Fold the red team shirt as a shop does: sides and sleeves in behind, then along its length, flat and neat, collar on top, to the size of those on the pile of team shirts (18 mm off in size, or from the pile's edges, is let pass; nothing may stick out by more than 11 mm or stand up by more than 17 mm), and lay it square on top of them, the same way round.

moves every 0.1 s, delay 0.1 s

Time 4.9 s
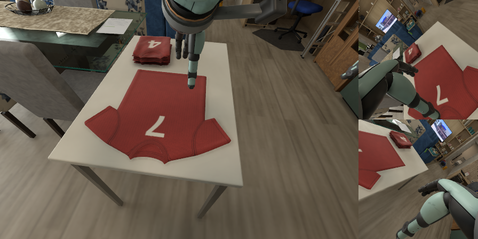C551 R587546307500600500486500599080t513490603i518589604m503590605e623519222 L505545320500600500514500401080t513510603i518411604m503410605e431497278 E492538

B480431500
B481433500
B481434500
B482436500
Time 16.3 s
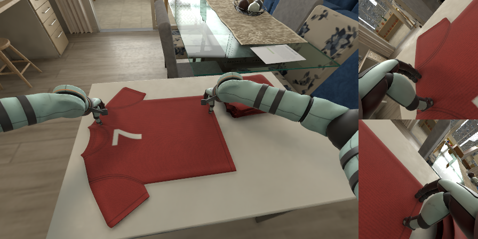C551 R534622370500600500484500599046t513510605i518568606m503569605e595566299 L428623353500600500515500401046t513490604i518431605m504431605e389553273 E492538

R500500499
R500500499 L500502499t500499501
hold
R500500499
L500501499
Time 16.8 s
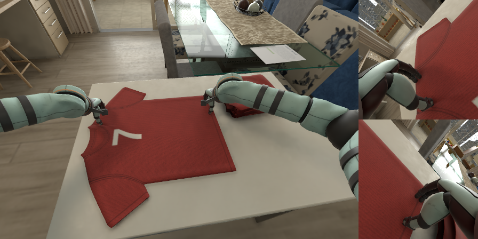C551 R534623370500600500484500599046t513510605i518568606m503569605e594567299 L428623353500600500515500401046t513490604i518431605m503432605e389553273 E492538

R500501500
Ri500500499
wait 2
Rt500505500i500495500m500495500 Lt500495500i500505500m500505500
R500501499 L500502499
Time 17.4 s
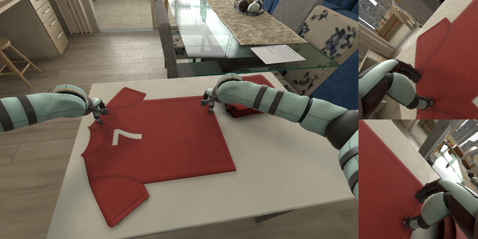C551 R534623370500600500484500599045t513510605i518568605m503568605e594567300 L428623353500600500515500401045t513489605i518432605m503432605e390553273 E492538

Li500505500
Rt500505500i500495500m500495500 Lt500495500i500505500m500505500
Rm500495500 L500501499i500505500m500505500
Rt500505500i500496500 Lt500496500i500505500
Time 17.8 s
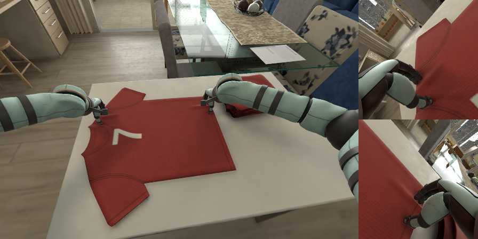C551 R534623370500600500484500599035t513514605i518562605m504561605e594567300 L428623353500600500515500401035t512486605i518437605m504438605e390553273 E492538

Ri500496500m500496500 Lt500495500i500505500m500505500
Rt500505499i500496500m500496500 Lt500495500i500505500m500505500
Rt500506499i500496500m500496500 L499502499t500494500i500505500
Rt500505500i500496501m500496501 Lt500494499i500505500m500505500
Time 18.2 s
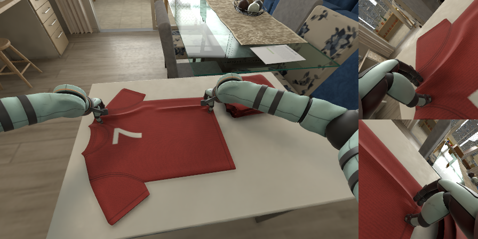C551 R534623370500600500484500599026t513518604i518557605m504557605e594567300 L428623353500600500515500401027t512483605i518443605m504444605e390553273 E492538

Rt500504500i500496500m500496500 Lt500494499i500505500m500505500
R500502499t500504500i500496500m500496500 Lt500494499i500505500
R500502499t500504500i500494500m500495500 L500501499t500495500i500505500m500505500
Rt500504500m500496500 Li500505500m500505500
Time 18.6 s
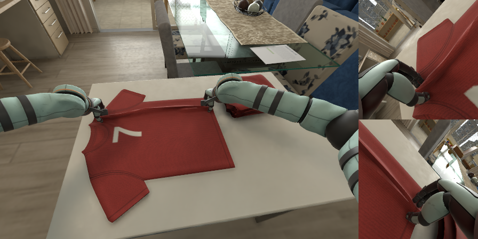C551 R534623370500600500484500599018t513521604i518553605m504552605e594567300 L428623353500600500515500401016t512477604i518448605m504449605e390553273 E492538

R500501499t500505500i500495500m500496500 L500502500t500496500i500505500m500505500
Rt500505500i500494500m500495500 Lt500495500i500505500m500505500
Rt500505500i500494500 Li500505500m500505500
Rt500505500i500494500m500495500 Lt500495500i500505500m500505500
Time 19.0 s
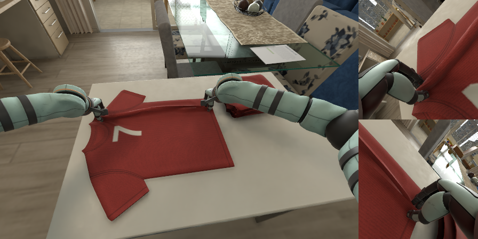C551 R534623370500600500484500599009t513525605i518547606m504547605e594567300 L428623353500600500515500401006t512474605i518454605m504455605e390553273 E492538

Rt500506500i500493499m500495500 Lt500495500i500505500m500505500
Rt500507499i500493498m500495500 L500501499t500494500i500505499m500505500
Rt500505499i500494498m500495500 Lt500496500i500506499m500505500
Rt500503499i500497499m500495500 L499502499t502481494i499511496m500506497
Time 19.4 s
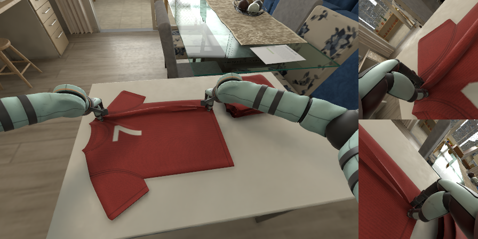C551 R534623370500600500484500599004t513526606i518542606m504542606e594567300 L428623353500600500515500401002t512473606i518458606m503458606e390553273 E492538

Rt501520493i498489495m500496497 Lt504466483i497522489m501512493
Rt504535484i497479490m501491494 Lt507455471i496528481m502516489
Rt506545472i496472482m501488490 L500502499
R501501499t507544473i498472482m502487492 Li496527482
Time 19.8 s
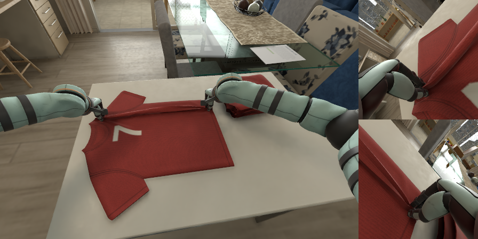C551 R534623370500600500484500599001t512527605i517541605m502541605e594567300 L428623353500600500515500401000t512472605i518460605m503458606e390553273 E492538

Rt507544473i497472482 Lt507456472
hold
Rm502485491
R500502499t507544472
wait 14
Ri496472481
hold
hold
R501499499 L499499499
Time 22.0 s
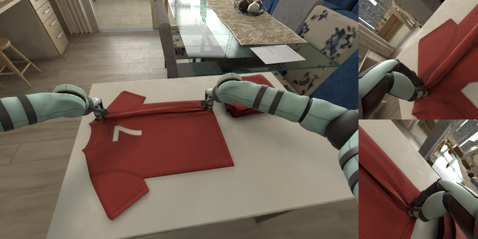C551 R534623370500600500484500599001t513528605i518541605m503541605e594567300 L428623353500600500515500401000t512471605i518459605m503458606e390553273 E492538

R501496498500500499500 L499496498
R501491497 L500491496501499501500
R501486495 L500486494
R501483492i496472482 L500483493
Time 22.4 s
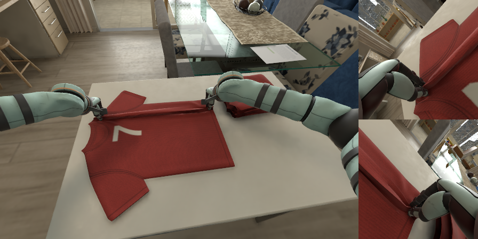C551 R534620369501600500484500599001t513528605i518541605m503541605e595565299 L428620351499600500516500401000t512471605i518459605m503458606e389552272 E492538

R502483491 L501483492
R502484491 L502484491
R501485490 L502485490
R502485490t507545472 L501486489
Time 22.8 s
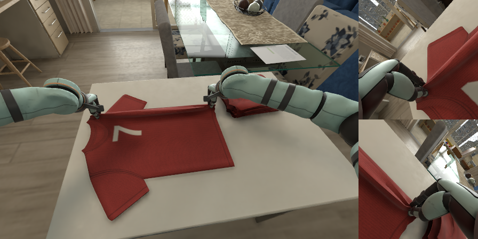C551 R535614366500600500484500599001t513528605i518541605m503541605e598562298 L428614349499600501516501401000t512471605i518459605m503458606e387548270 E492538

R502486489 L501487490
R501490491i496471481 L501490492
R501493494 L501493493
hold
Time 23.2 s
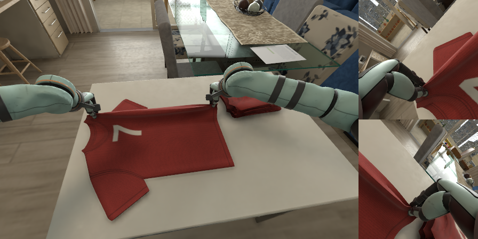C551 R535609362500600500484500599000t513528605i518541605m503541605e601559297 L429609345499600501516501401000t512471605i518459605m503458606e385545268 E492538

hold
hold
hold
hold
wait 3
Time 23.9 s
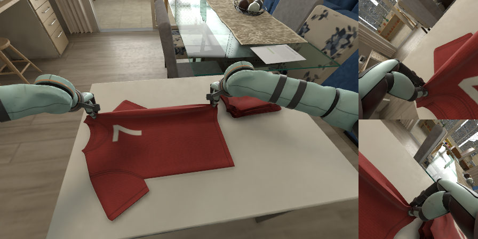C551 R535609362500600500484500599000t513528605i518541605m503541605e601559297 L429609345499600500516500401000t512471605i518459605m503458606e384544267 E492538

hold
L500498499
hold
hold
hold
hold
hold
hold
Rm502484490
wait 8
R500497496 L500497497
R501495494 L501495494
R501492491 L501492491
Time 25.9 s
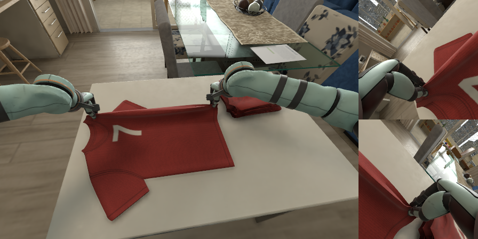C551 R536608361500600500484500599000t513528605i518541605m503541605e602558296 L429608343499600500516500401000t512471605i518459605m503458606e384544266 E492538

R502490488 L502490489
R503487485 L503487485
R503485483 L503485482
R503484481500499500500 L503484481
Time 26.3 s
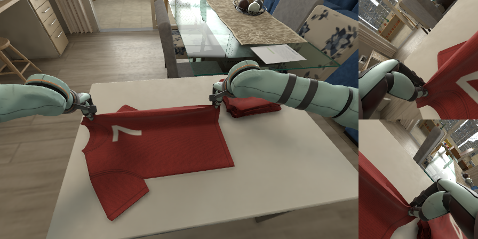C551 R536604356500600500484500599000t513528605i518541605m503541606e604556295 L430604339499600501516501401000t512471605i518459605m503458606e382542264 E492538

R503483479 L502483480
R503483479 L503483479
R503483480 L504483479
R503483480 L503483480499500499500
